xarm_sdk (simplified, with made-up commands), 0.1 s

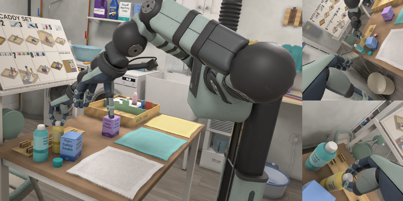R 597 -27 117, 0 0 -100, 97 -23 0, 14, tips 12 25 104, 21 52 105, 5 52 105, -8 34 50. L 409 277 284, 0 0 -100, -76 64 0, 81, tips 13 10 103, 18 -89 104, 3 -89 105, -11 -90 102. Base. Camera 309 889 480, -4 -97 -25, -99 1 12
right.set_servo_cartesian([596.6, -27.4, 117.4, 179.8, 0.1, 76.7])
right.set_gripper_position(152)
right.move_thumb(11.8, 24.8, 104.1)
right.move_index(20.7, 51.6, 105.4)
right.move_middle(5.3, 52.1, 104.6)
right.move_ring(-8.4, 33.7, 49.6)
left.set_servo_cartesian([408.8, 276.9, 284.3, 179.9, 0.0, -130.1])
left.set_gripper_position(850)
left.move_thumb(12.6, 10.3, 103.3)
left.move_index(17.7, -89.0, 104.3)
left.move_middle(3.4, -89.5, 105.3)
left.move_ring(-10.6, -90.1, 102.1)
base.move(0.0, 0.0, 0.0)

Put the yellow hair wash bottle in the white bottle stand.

right.set_servo_cartesian([597.5, -27.7, 124.6, 179.8, 0.1, 76.7])
right.set_gripper_position(0)
right.move_thumb(14.6, 42.2, 97.8)
right.move_index(18.7, 40.6, 101.4)
right.move_middle(5.3, 45.1, 101.6)
right.move_ring(-8.3, 34.7, 47.6)
left.set_servo_cartesian([408.5, 277.0, 284.5, 179.9, 0.0, -130.1])
base.move(0.0, -0.1, 0.0)
